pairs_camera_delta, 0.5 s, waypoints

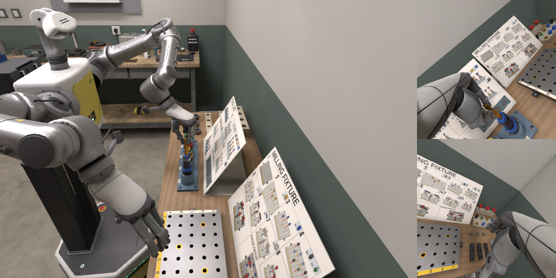R -145 192 511, -1 84 55, 86 28 -42, 104, tips 9 -10 133, 25 112 135, 7 113 135, -11 113 131. L -87 9 927, 6 84 53, -97 -9 24, 1, tips 16 -36 134, 18 -59 135, 7 -49 68, -11 -46 60. Base. Camera 735, 0 -84 -55

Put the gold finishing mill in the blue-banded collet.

R: position x=+0 y=+0 z=+0 | L: position x=+0 y=+23 z=+15 rotation rx=-0.4 ry=-0.5 rz=+0.1 grip=-1 thumb thumb_x=+1 thumb_y=-14 thumb_z=-5 index index_x=+2 index_y=+12 index_z=-5 middle middle_x=+0 middle_y=+0 middle_z=+0 ring ring_x=+0 ring_y=+0 ring_z=+0 | base forward=+1 left=+1 turn_left=+0.0
